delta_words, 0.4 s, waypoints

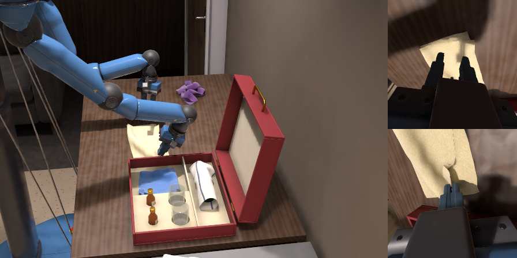R -116 1138 1639, -47 87 14, 88 45 13, 2. L -188 1073 1892, -8 99 -10, 95 4 -31, 30. Base. Camera 1172, 1 53 85, 100 -1 0

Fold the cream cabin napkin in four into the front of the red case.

R right 2 open 17 L right 0
